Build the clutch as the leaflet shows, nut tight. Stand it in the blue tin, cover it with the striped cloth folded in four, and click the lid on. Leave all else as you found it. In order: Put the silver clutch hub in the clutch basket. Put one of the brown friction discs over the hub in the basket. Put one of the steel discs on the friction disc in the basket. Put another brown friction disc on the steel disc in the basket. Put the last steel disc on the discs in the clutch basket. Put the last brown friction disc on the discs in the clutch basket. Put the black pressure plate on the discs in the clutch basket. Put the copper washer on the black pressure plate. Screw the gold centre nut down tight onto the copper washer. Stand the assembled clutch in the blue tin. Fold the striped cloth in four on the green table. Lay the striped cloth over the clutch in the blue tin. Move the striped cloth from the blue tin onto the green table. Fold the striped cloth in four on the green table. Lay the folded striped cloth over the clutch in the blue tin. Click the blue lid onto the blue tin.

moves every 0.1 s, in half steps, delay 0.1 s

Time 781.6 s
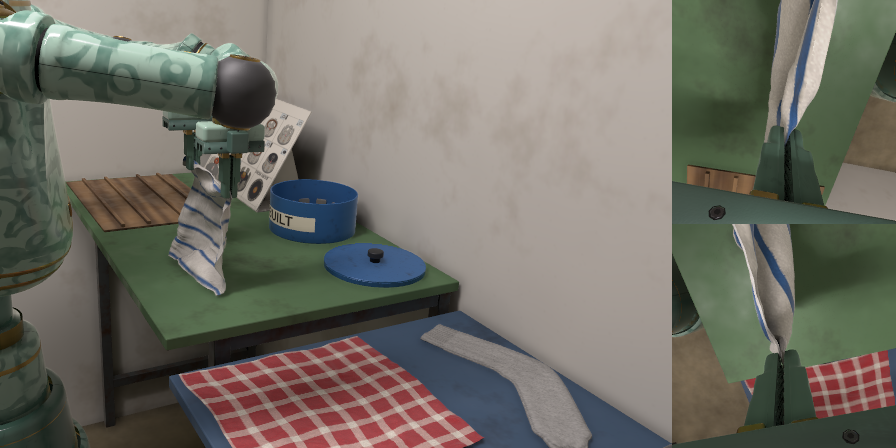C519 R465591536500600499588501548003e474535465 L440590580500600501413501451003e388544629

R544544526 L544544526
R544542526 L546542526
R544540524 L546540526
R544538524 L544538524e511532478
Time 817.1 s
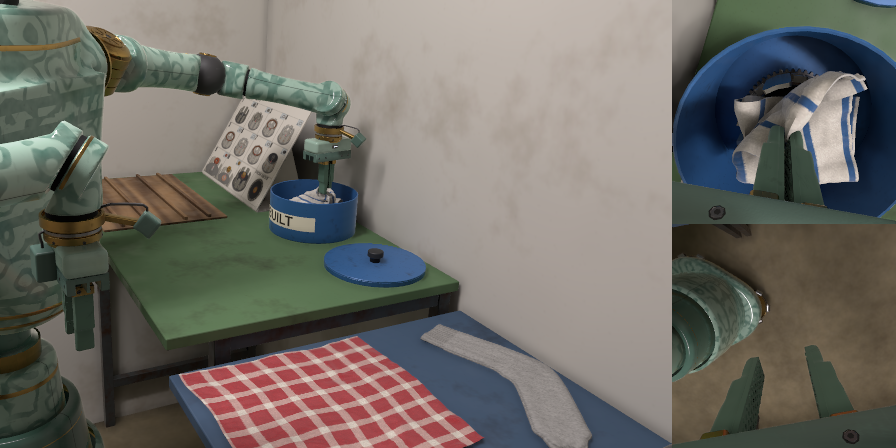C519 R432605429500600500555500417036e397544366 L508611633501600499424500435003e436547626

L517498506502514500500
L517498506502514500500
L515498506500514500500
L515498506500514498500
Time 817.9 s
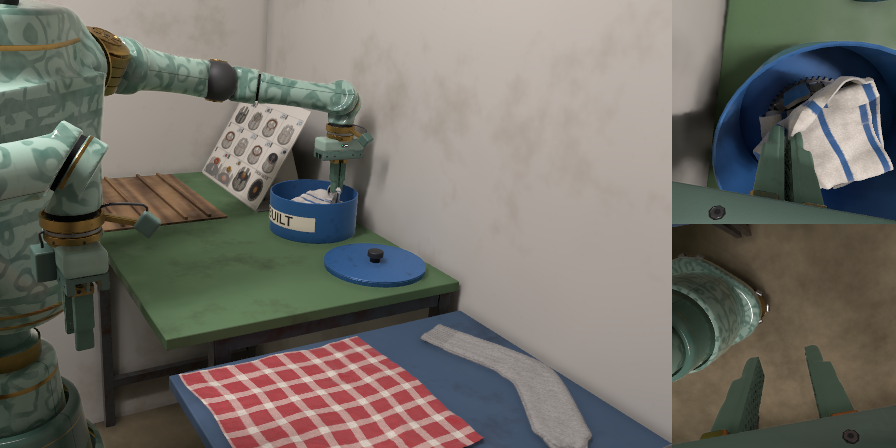C519 R432605429500600500555500417036e397544366 L515612636501600500412501452003e443550621

L508514503500510500500
L508516503500510500500
L508514503500510500500
L506512503500508500500
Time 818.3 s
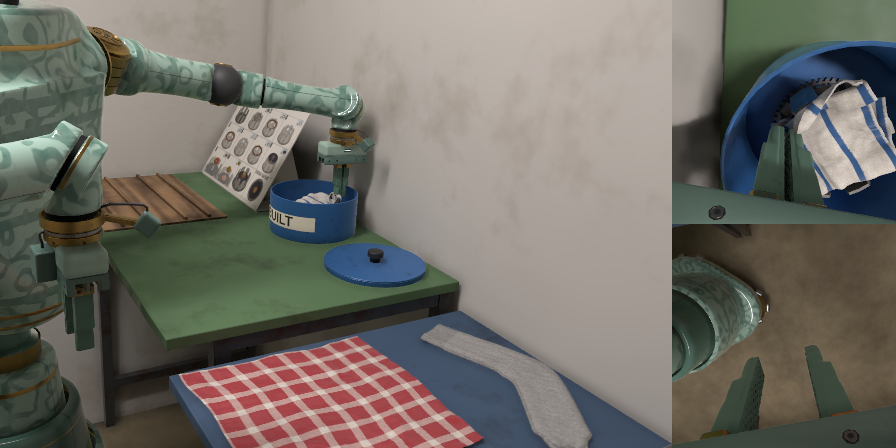C519 R432605429500600500555500417036e397544366 L516615636501600500409501458003e446552618

hold
hold
hold
hold
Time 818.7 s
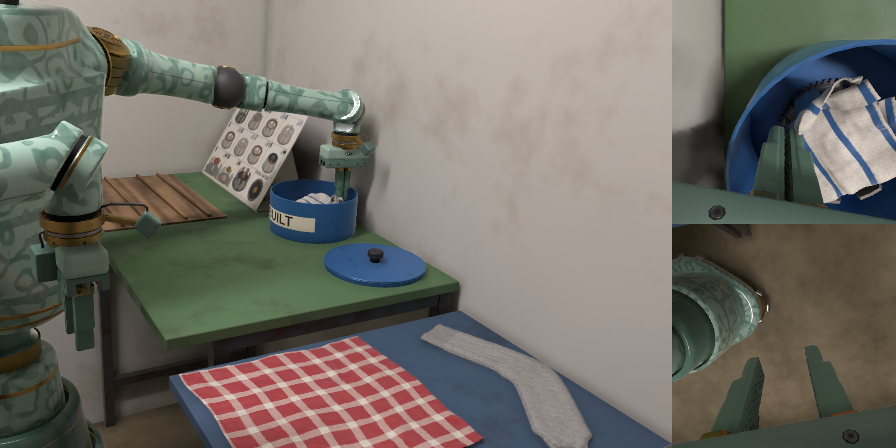C519 R432605429500600500555500417036e397544366 L517616636501600500408501460003e447552617

L500488498
L501476496
L501464496
L503462494
L508476487500502500500
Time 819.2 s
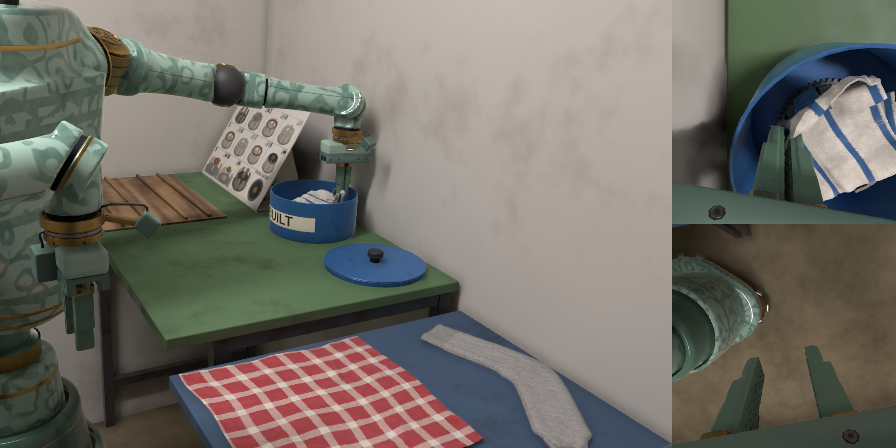C519 R432605429500600500555500417036e397544366 L517611636501600500408501460003e447550618

L514494482
L516514482
L513526488
L507532493
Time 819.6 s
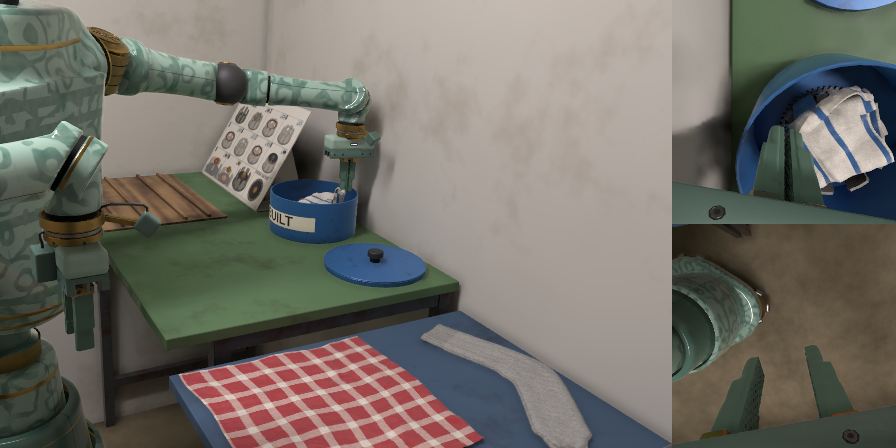C519 R432605429500600500555500417036e397544366 L520611632501600500408501461003e450551616

L503530496
L501526496
L502520498
L500512500
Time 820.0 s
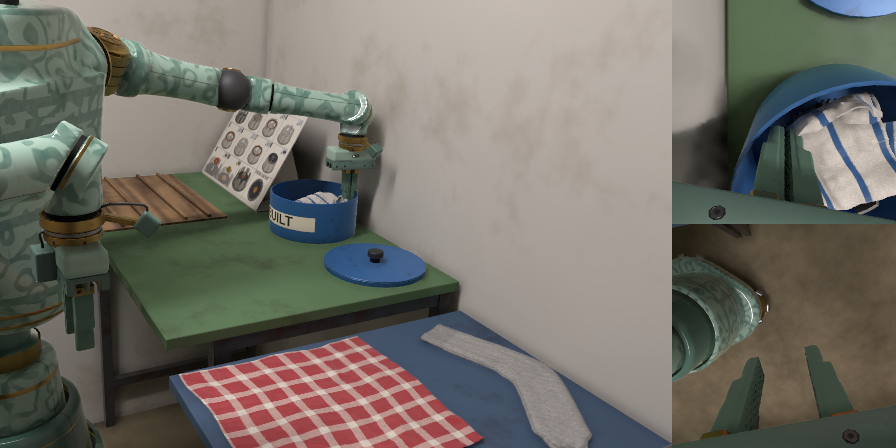C519 R432605429500600500555500417036e397544366 L521617631501600500408501461003e451553614

L500504500
hold
hold
L498498500500500500513
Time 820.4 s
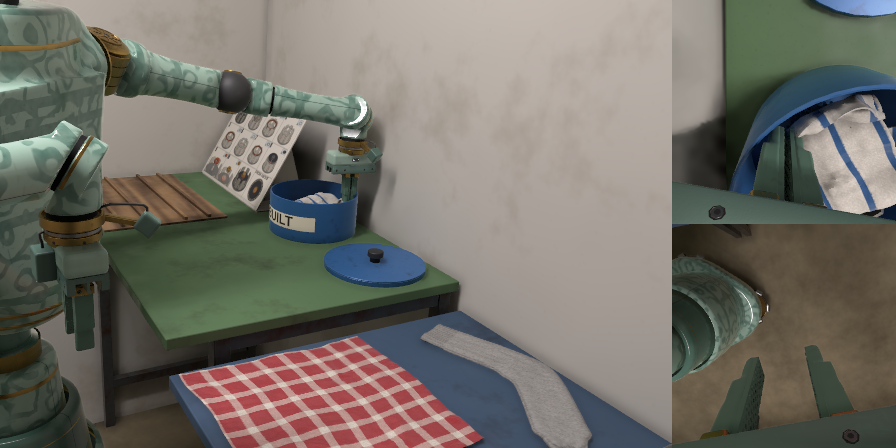C519 R432605429500600500555500417036e397544366 L521618631501600500408501461003e451554613

L496498499
hold
L496498501
hold
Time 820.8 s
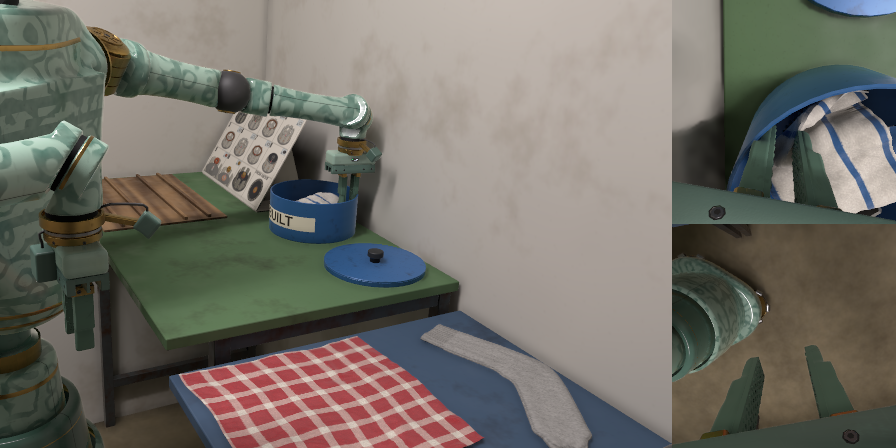C519 R432605429500600500555500417036e397544366 L521618631501600500408501461016e450554614

L498496500
L498486500
L498472500
L496458501
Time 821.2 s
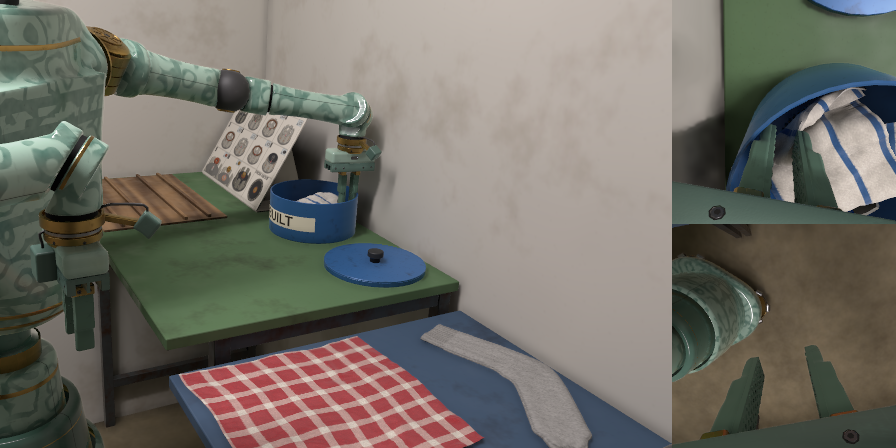C519 R432605429500600500555500417036e397544366 L520614632501600500408501461016e449553615

L494452499500502500530
L490462499500510500500
L486478498500518500500
L482492498500524500500
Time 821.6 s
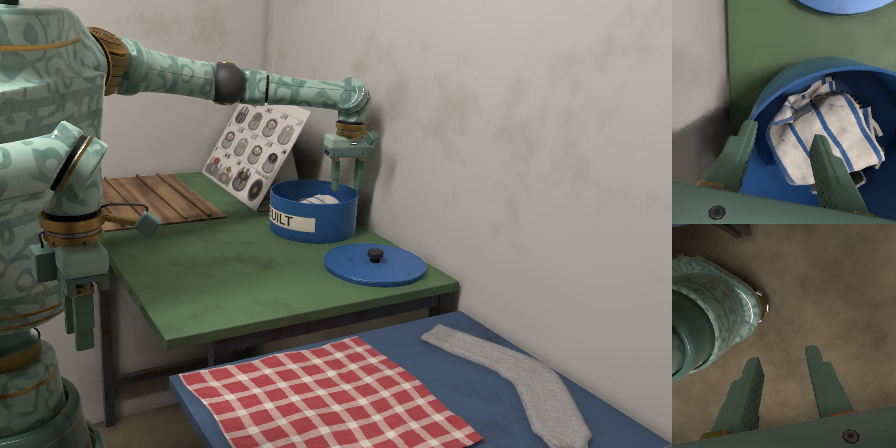C519 R432605429500600500555500417036e397544366 L518608631501600500405501469046e446550619

L482496498498524500500
L482498498498524500500
L482498498500526500500
L482500498500526500500
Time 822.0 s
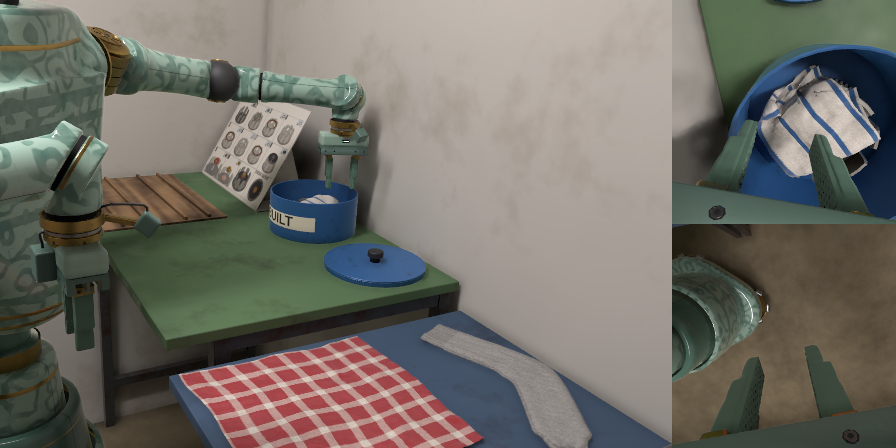C519 R432605429500600500555500417036e397544366 L515608631501600500401501485046e442549622

L482500498500524500500
L482498498500524500500
L480498499500526500500
L480498499500526500500
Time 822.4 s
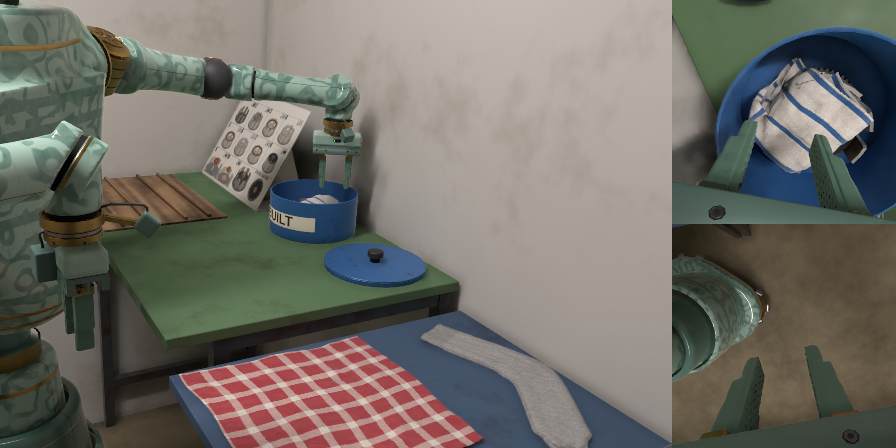C519 R432605429500600500555500417036e397544366 L511608631501600500400501503046e438548625

L482500498500524500500
L482500498498524500500
L482498498498524500500
L480498499500526500500
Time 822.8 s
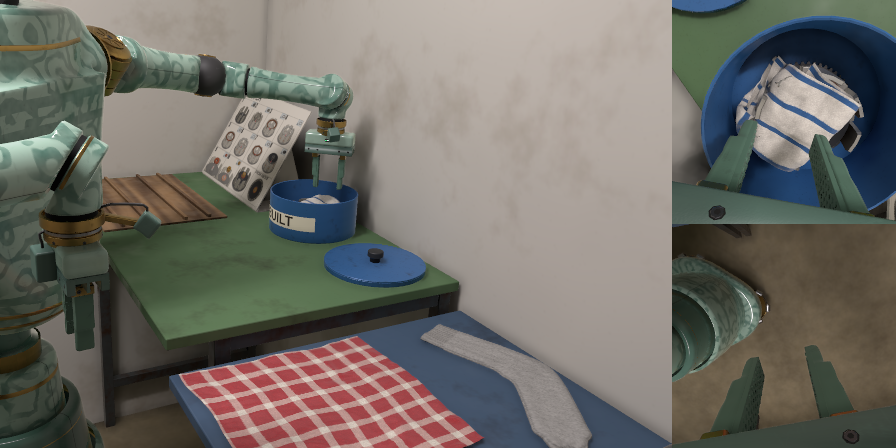C519 R432605429500600500555500417036e397544366 L507608631501600500402501521046e434547627

L482498498500526500500
L482498498500524500500
L484498498500522500500
L486498500500518500500
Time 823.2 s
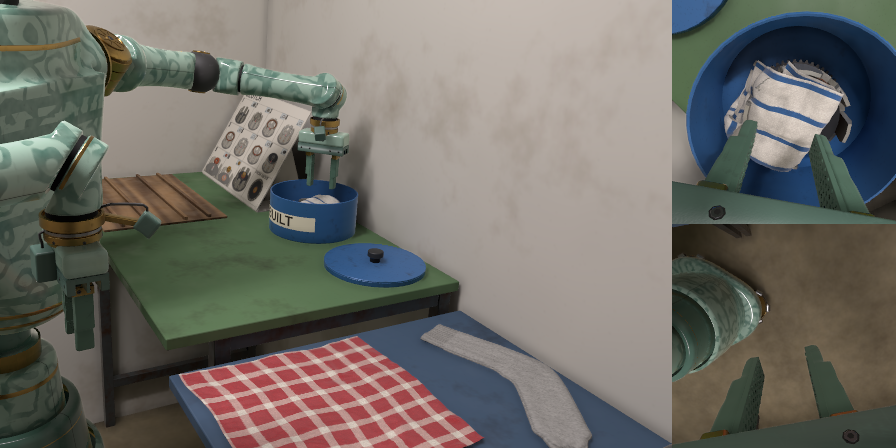C519 R432605429500600500555500417036e397544366 L504608630501600500407501538046e430545630

L490500499500514500500
hold
hold
L498498500
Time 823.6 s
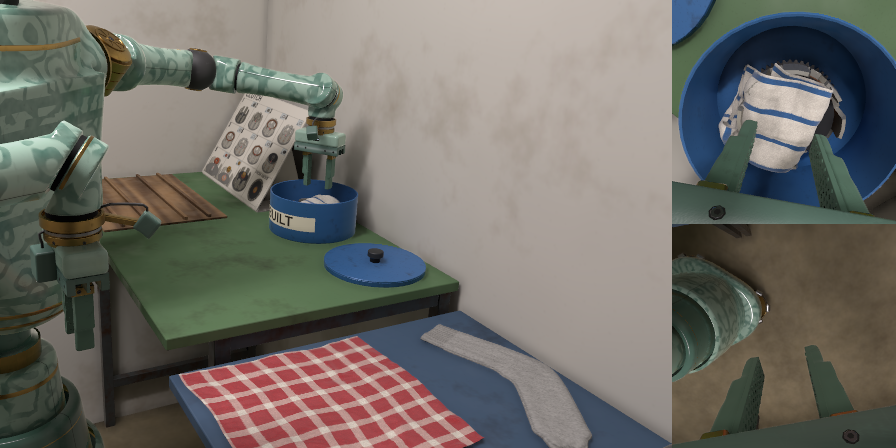C519 R432605429500600500555500417036e397544366 L502608630501600500410501543046e429545630

hold
L498500500
L499510506
L500520512
L500532518
L501538520
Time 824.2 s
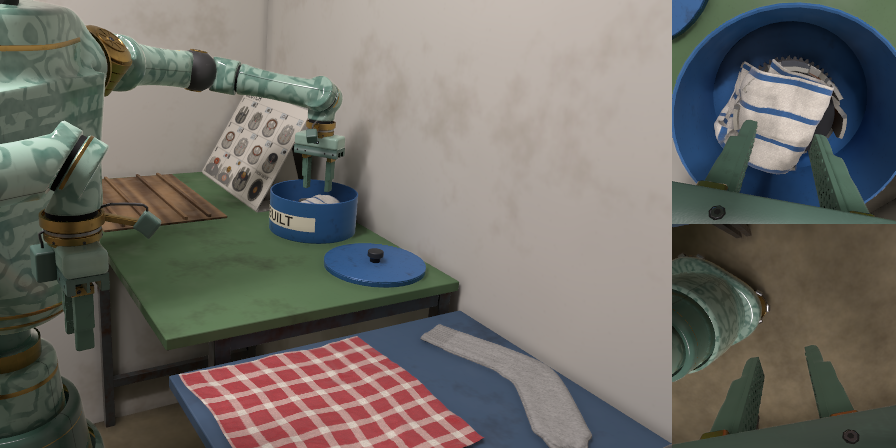C519 R432605429500600500555500417036e397544366 L502611632501600500410501543046e430546630

L500536514
L499530506500502500500
L498524502
L500518500500500500500
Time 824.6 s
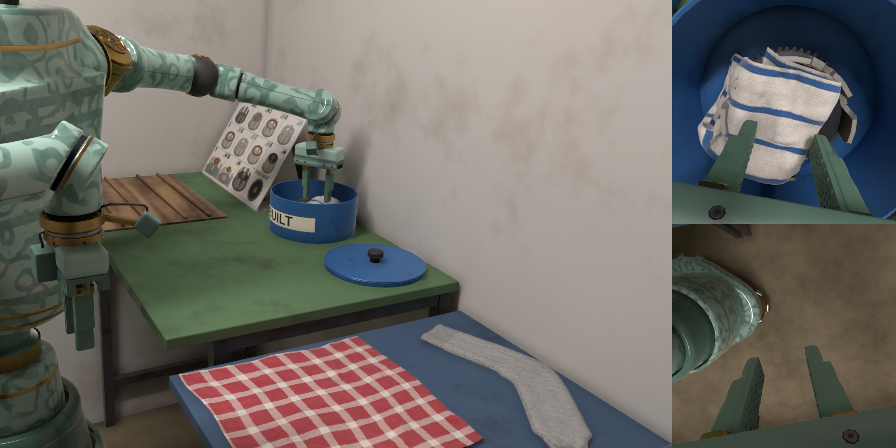C519 R432605429500600500555500417036e397544366 L502618634501600500410501544046e431548629

L500510500500500500497e504498497
Le504494499
hold
L500500498500500500492
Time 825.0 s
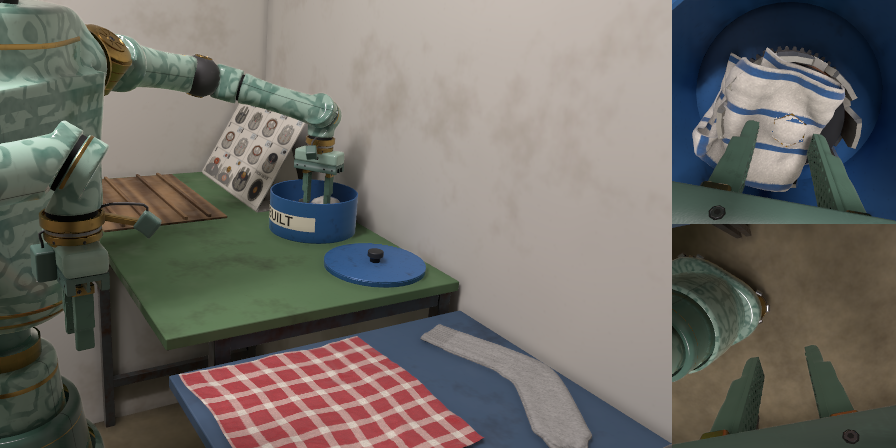C519 R432605429500600500555500417036e397544366 L502620634501600500410501544043e431548629

hold
hold
L498500500500500500490
hold
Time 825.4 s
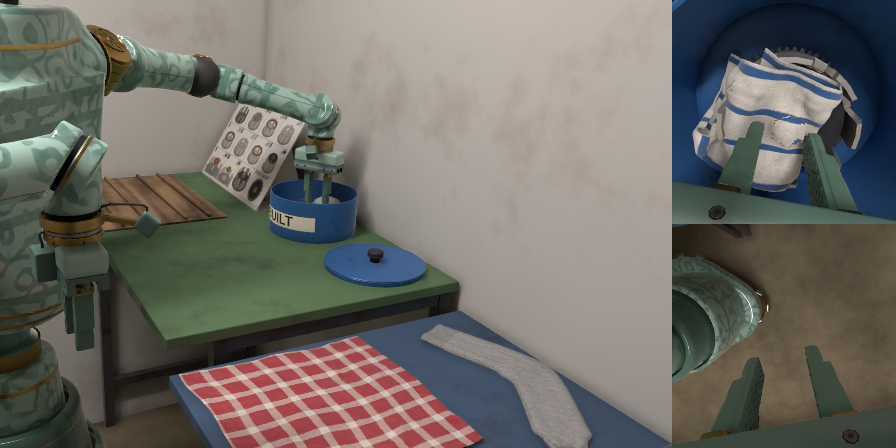C519 R432605429500600500555500417036e397544366 L502620634501600500410501544025e431548629

hold
L500500500500500500492
hold
hold
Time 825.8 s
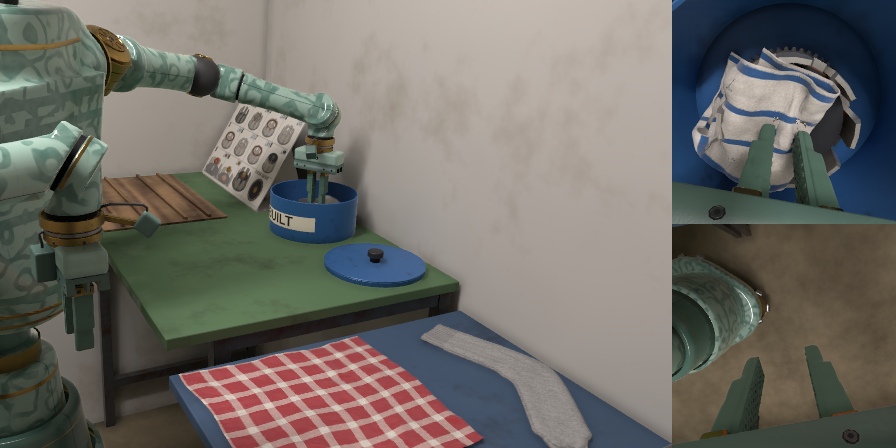C519 R432605429500600500555500417036e397544366 L502620634501600500410501544017e431548629

L500502500500500500491
hold
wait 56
L498494500
L496484503
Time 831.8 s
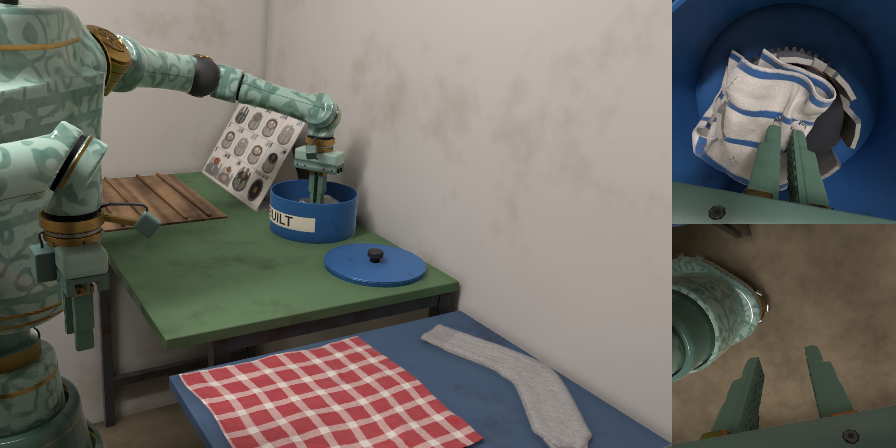C519 R432605429500600500555500417036e397544366 L502619634501600500410501544008e431548629

L492474503
L491470505
L492472503
L494478503
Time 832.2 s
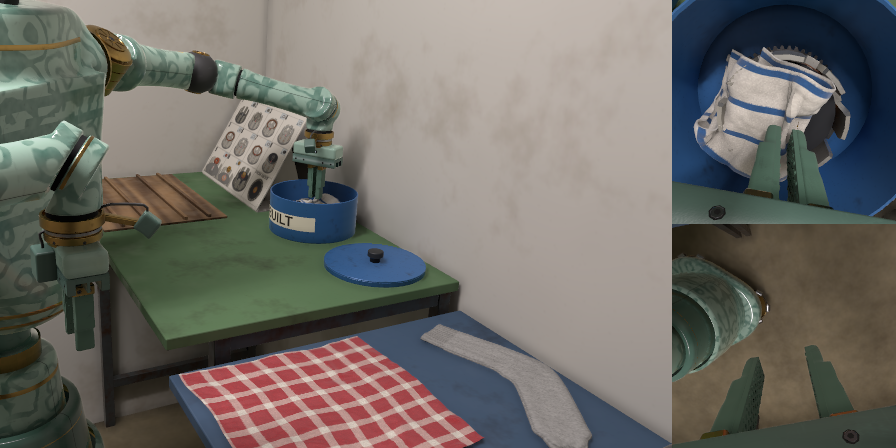C519 R432605429500600500555500417036e397544366 L501614635501600500410501544008e429545630

L496486503
hold
hold
hold
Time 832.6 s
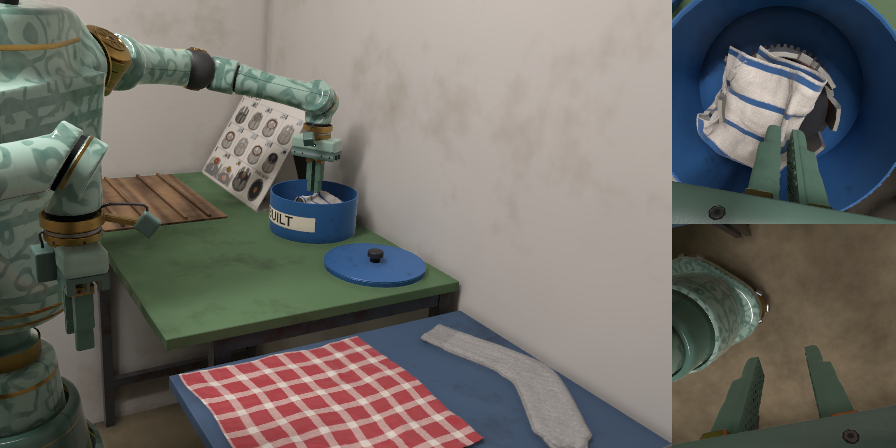C519 R432605429500600500555500417036e397544366 L500612635501600500410501544008e429545630

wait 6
L496492501
L492484501
L486478504
L481478507500498500500
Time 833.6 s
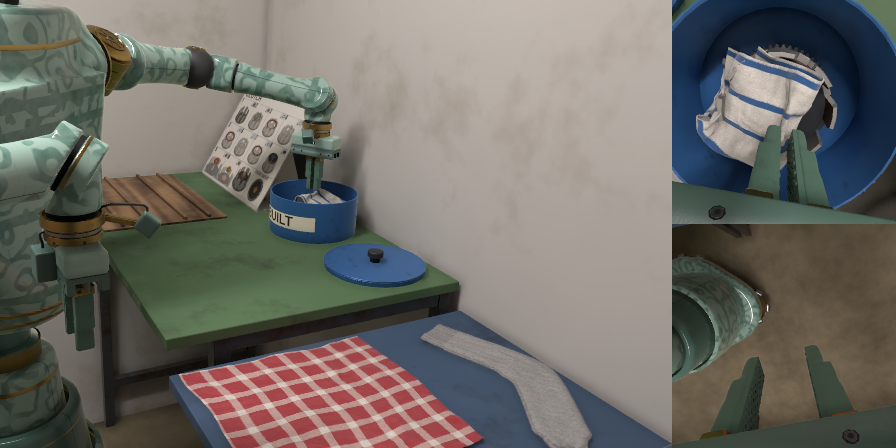C519 R432605429500600500555500417036e397544366 L499609636501600500410501544008e427543631

L475484509
L473492512
L475496511
L479498509
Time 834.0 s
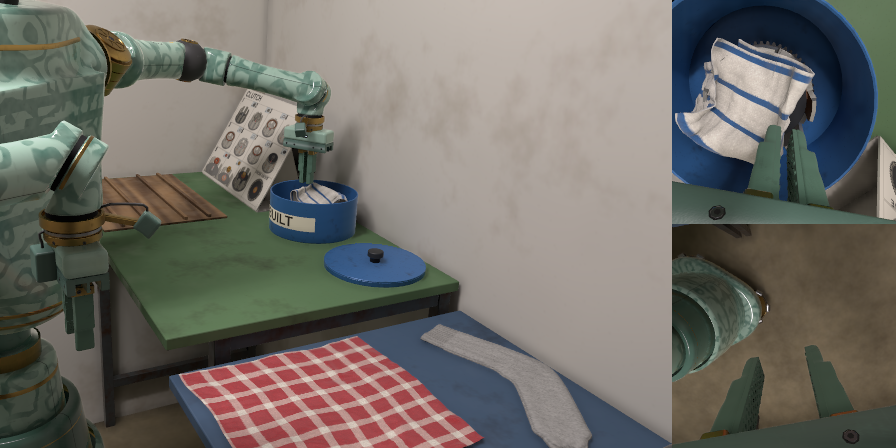C519 R432605429500600500555500417036e397544366 L494608638501600500410501543008e422540633

L486500504
hold
hold
hold
L496506503
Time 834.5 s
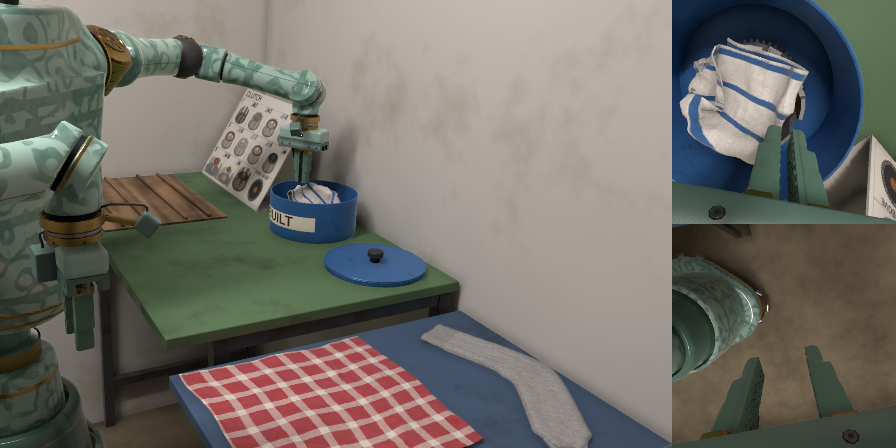C519 R432605429500600500555500417036e397544366 L492608638501600500410501543008e421539634

L492514503
L491522505
L491526505
L490528503
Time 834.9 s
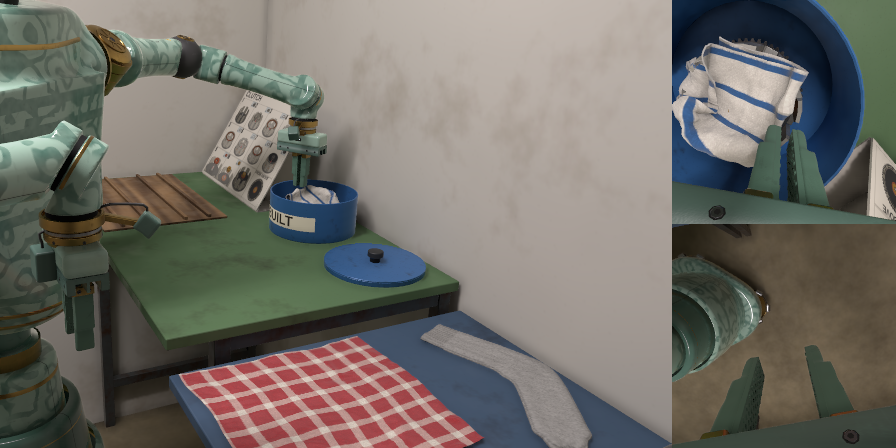C519 R432605429500600500555500417036e397544366 L491612639501600500410501543008e421539634

L494526501
L498522500
L498518502500500500518
L496508503
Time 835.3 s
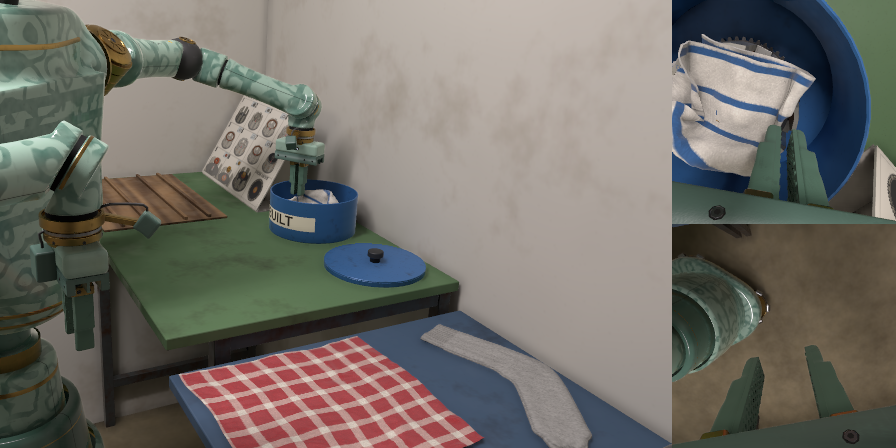C519 R432605429500600500555500417036e397544366 L490617640501600500410501543026e421540634

L494498503
L494488501
L496480501
L500464500
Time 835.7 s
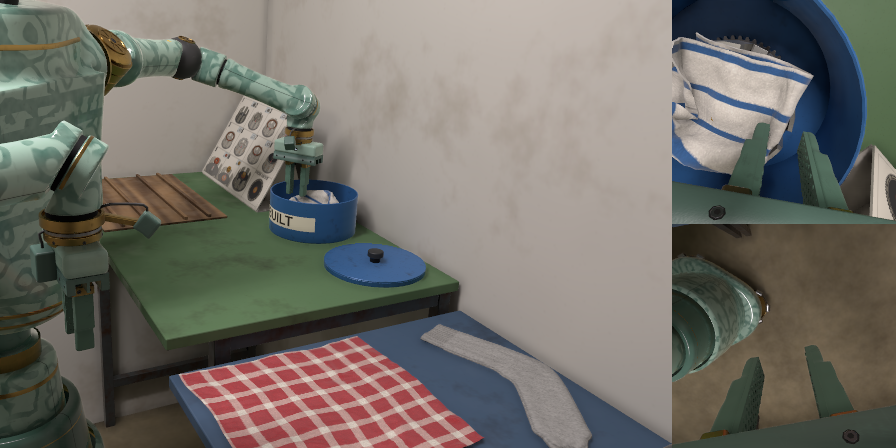C519 R432605429500600500555500417036e397544366 L489615640501600500410501543026e420539634

L505450495500500500510
L519454477
L531470460
L543484448
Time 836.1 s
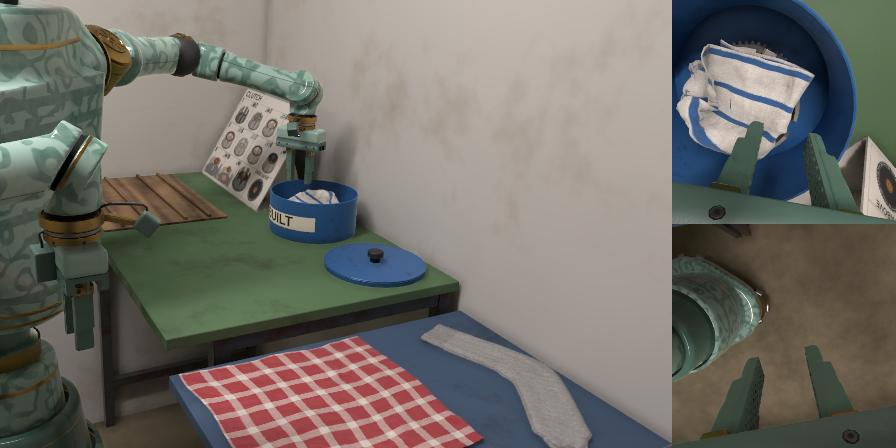C519 R432605429500600500555500417036e397544366 L493607636501600500410501543036e421539634

L543492448
L535496457
L524498471
L512498486
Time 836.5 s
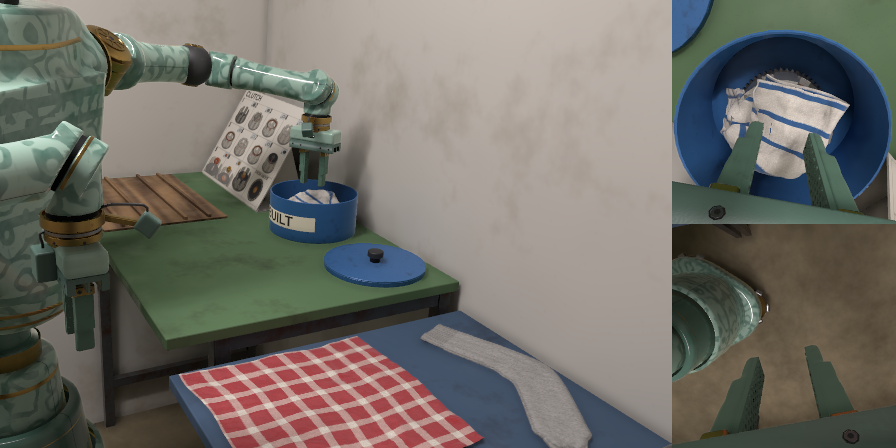C519 R432605429500600500555500417036e397544366 L500606627501600500410501543036e428543631

L503498496
hold
hold
L503508492500500500490
L506518485
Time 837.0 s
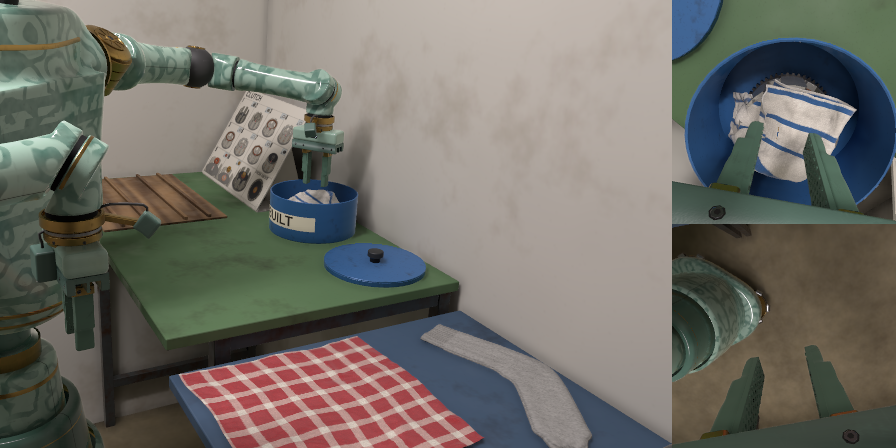C519 R432605429500600500555500417036e397544366 L501606626501600500410501543026e429544631

L511528476
L514532472
L513534474
L510532483
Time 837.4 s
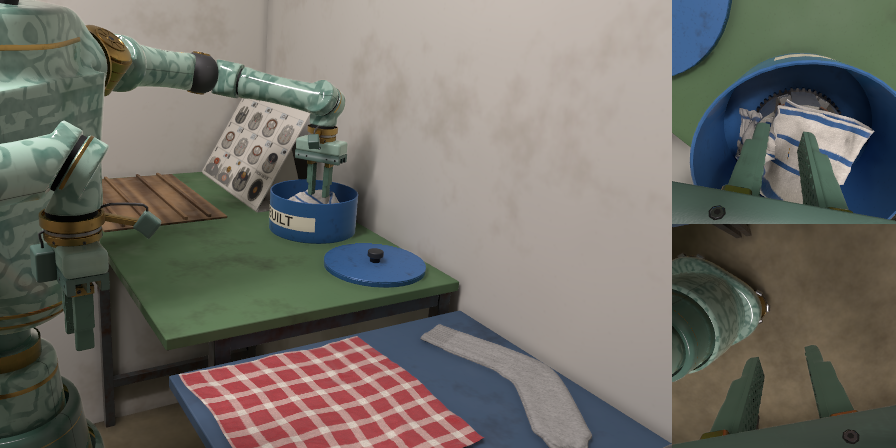C519 R432605429500600500555500417036e397544366 L504612620500600500410501543026e432547629

L505530489500502498500
L501528496
L500524498
L500518498
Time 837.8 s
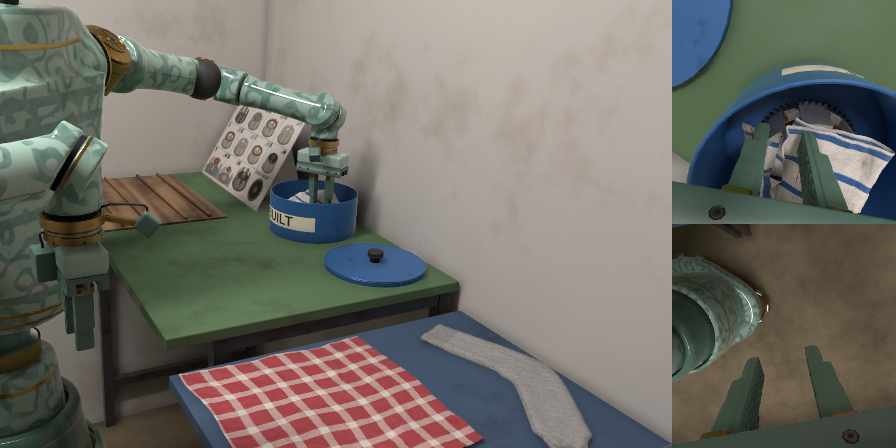C519 R432605429500600500555500417036e397544366 L505618619501600500410501544026e433550628

L500510500
hold
hold
L498500500500500500490
L498500500500500500490
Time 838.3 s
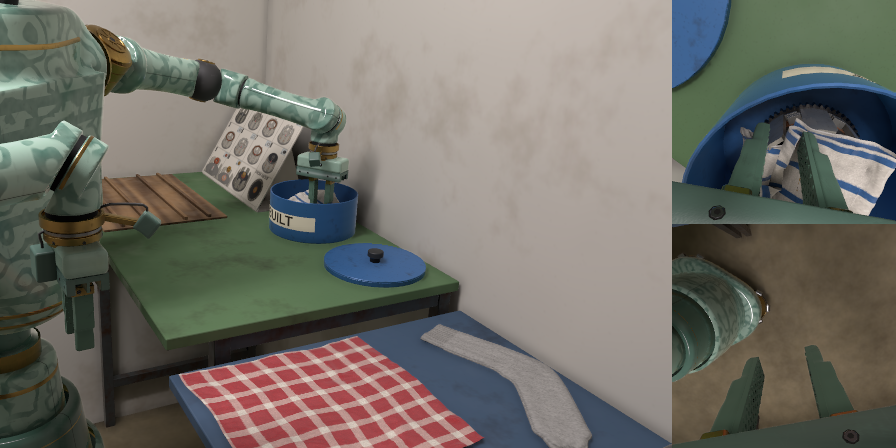C519 R432605429500600500555500417036e397544366 L505620619501600500410501544021e433550627

L500500500500500500490
L500500500500500500492
L500500500500500500494
hold
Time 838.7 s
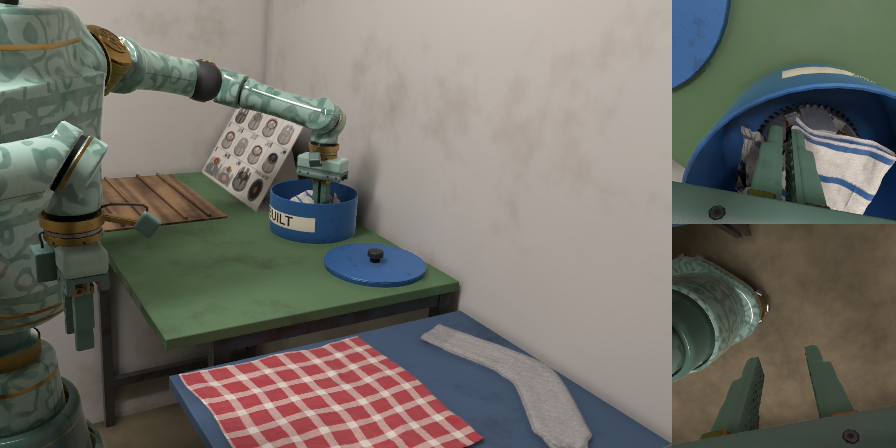C519 R432605429500600500555500417036e397544366 L505620619501600500410501544003e433550627

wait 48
L500500500
hold
hold
hold
L500486498500500500528
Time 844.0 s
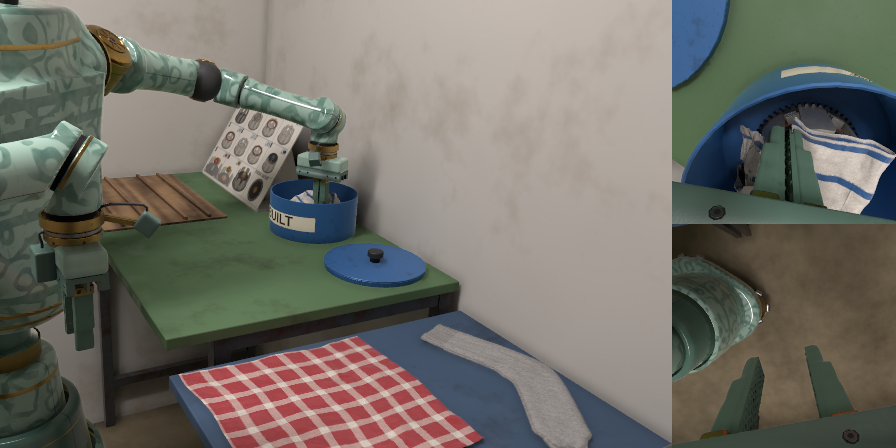C519 R432605429500600500555500417036e397544366 L504620619501600500410501544002e433550627

L500472500500500500534
L503458508
L508454515
L516458532
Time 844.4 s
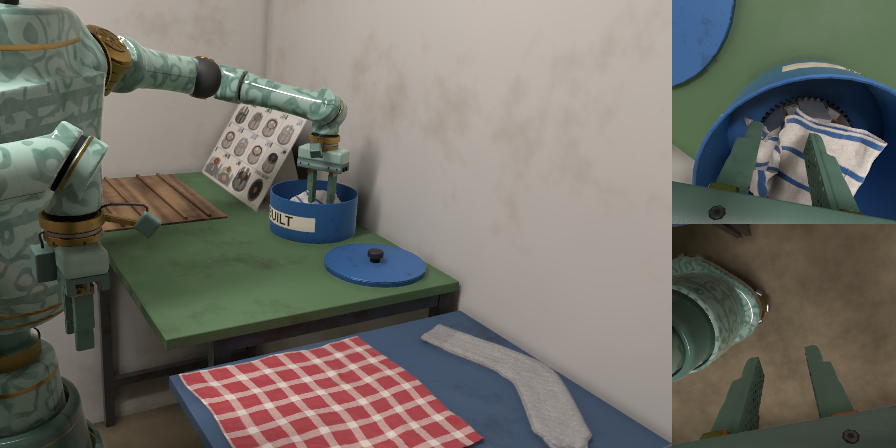C519 R432605429500600500555500417036e397544366 L506611621501600500410501544036e433548628

L522470545
L522482543
L516488532
L508494517
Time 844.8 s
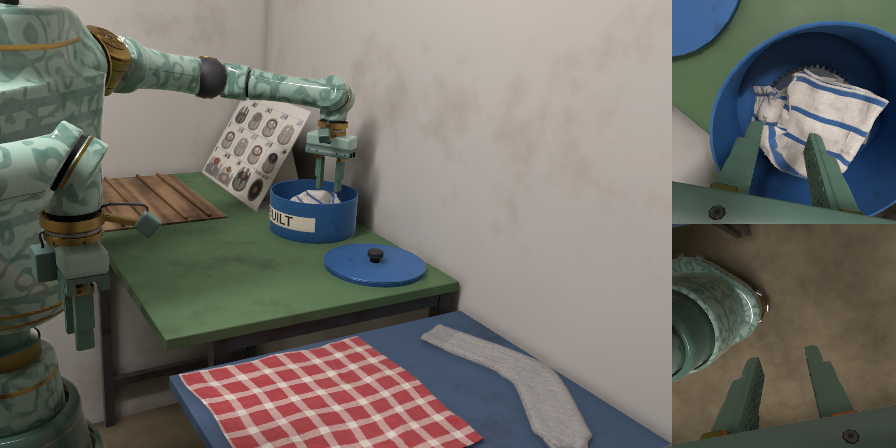C519 R432605429500600500555500417036e397544366 L510608628501600499410501544036e437549626

hold
hold
hold
L495502491500498500486
L489504479
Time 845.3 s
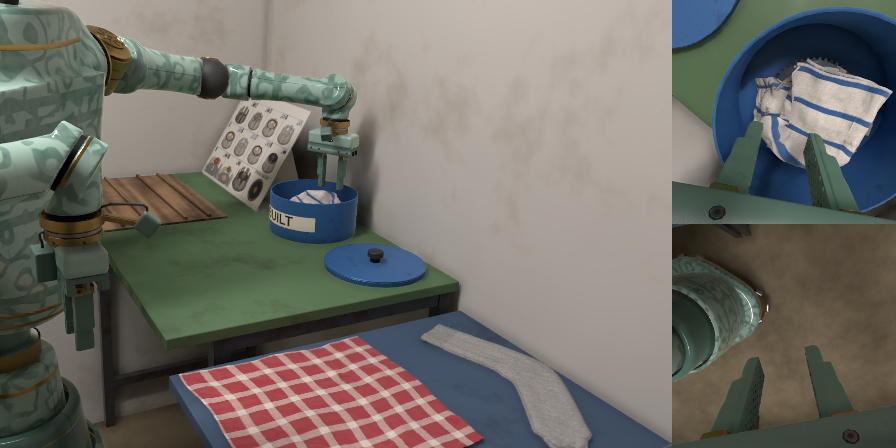C519 R432605429500600500555500417036e397544366 L510608629501600500410501544036e437549626

L481508462500500500500
L478514453
L480520456
L485524466
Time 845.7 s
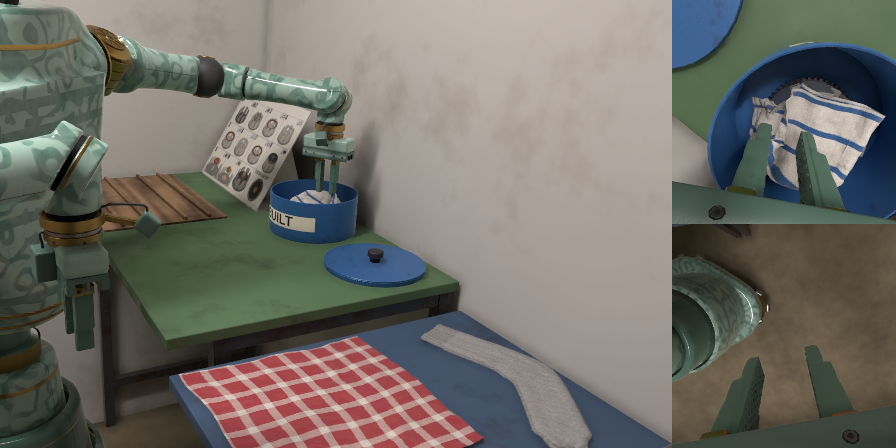C519 R432605429500600500555500417036e397544366 L506610621501600500410501544022e433548628

L491526481
L495528493e502500500
L498526498
L500522500
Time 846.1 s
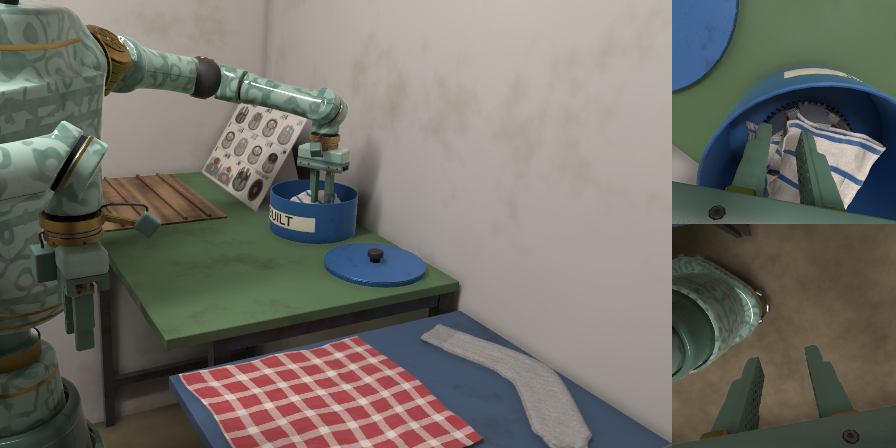C519 R432605429500600500555500417036e397544366 L505616618501600500410501544022e433549628

hold
L498504500
hold
L500500498500500500478
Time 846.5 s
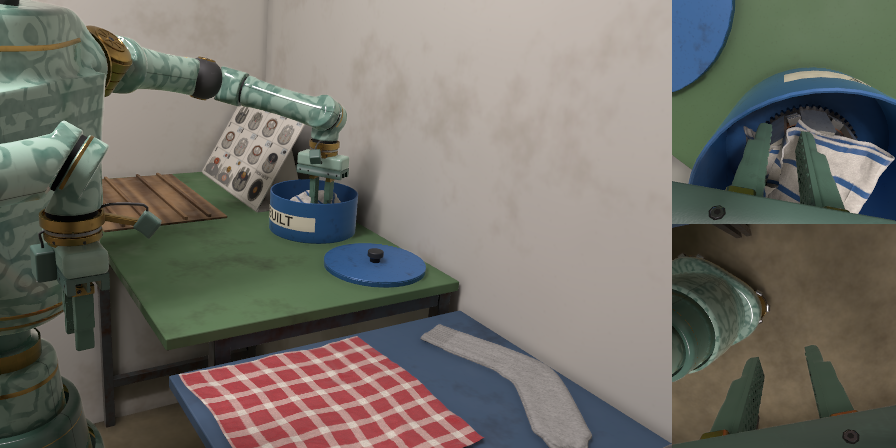C519 R432605429500600500555500417036e397544366 L505618618501600500410501544022e433549627

hold
hold
hold
hold
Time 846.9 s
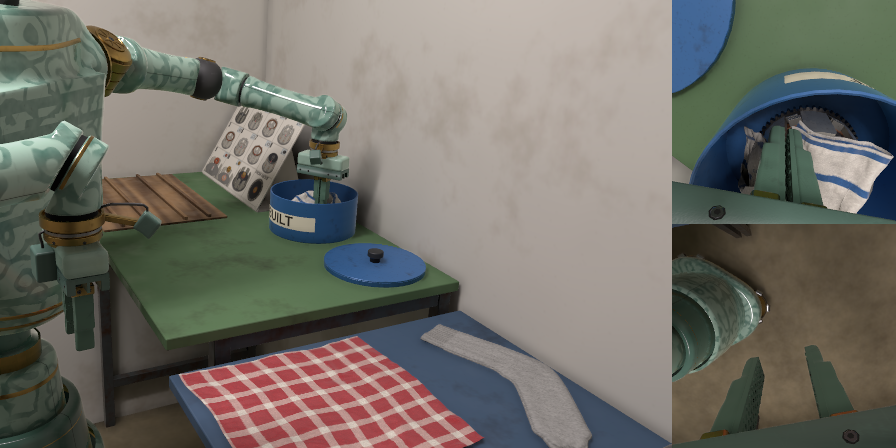C519 R432605429500600500555500417036e397544366 L505618618501600500410501544002e434549627

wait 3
L498488500
L498474500
L498460498
L498454498
